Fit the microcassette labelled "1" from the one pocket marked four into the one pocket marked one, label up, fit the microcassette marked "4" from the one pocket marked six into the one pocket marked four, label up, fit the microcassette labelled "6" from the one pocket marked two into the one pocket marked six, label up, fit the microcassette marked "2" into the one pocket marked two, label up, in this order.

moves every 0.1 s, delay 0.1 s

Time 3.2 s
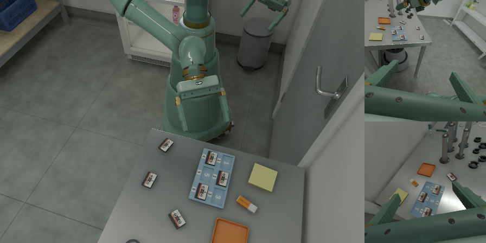C553 R517647362521557421403500474110e451580438 L564635466437551442431497572110e623591564

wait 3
L500501500
Re498502499 L500503500e501503500
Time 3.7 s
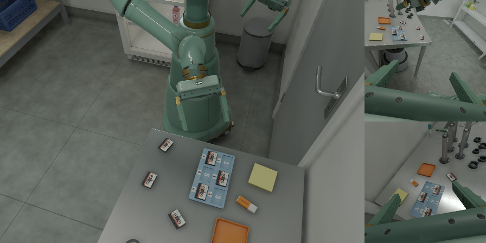C553 R517647362521557421403500474110e451580438 L564635466437551442431497572110e623591564

R500499500 L500504501e501505500
L500505501e501506500
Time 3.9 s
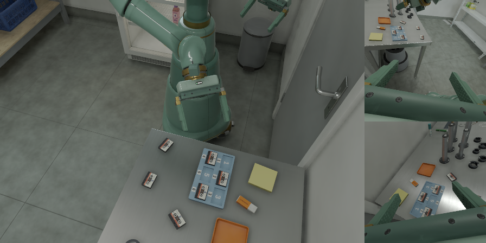C553 R517647362521557421403500474110e451580438 L564636466437551442431497572110e623591564

Re496504498 L500506500e501506499
Re496505498 L500508500e501507499
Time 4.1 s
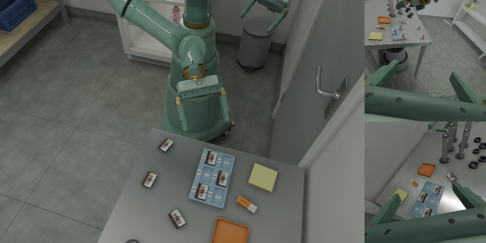C553 R517647362521557421403500474110e450581438 L564637466437551442431497572110e623592564

Re495505498 L500509500e501509499
Re495506498 L500510500e500510500
